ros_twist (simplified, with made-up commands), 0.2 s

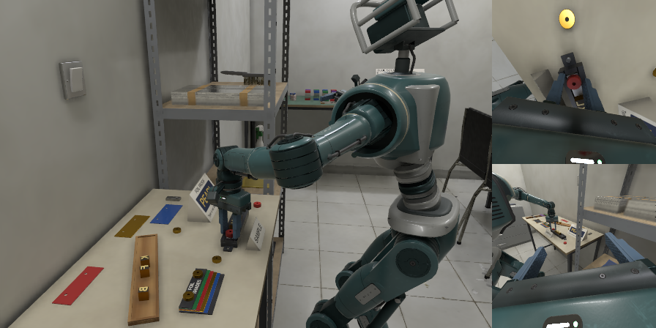R 331 -311 286, 30 95 -7, 93 -28 26, 110. L 344 394 38, 0 0 -100, 99 -11 0, 33. Base. Camera -199 1143 534, 52 -79 -31, -84 -55 -1

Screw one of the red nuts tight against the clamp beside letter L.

right_twist: {linear: {x: 0.000, y: 0.000, z: 0.000}, angular: {x: 0.00, y: 0.00, z: 0.00}}
right_gripper: {position: 0.110}
left_twist: {linear: {x: 0.000, y: 0.000, z: 0.000}, angular: {x: 0.01, y: 0.04, z: 0.25}}
left_gripper: {position: 0.033}
cmd_vel: {linear: {x: 0.000, y: 0.000}, angular: {z: 0.00}}
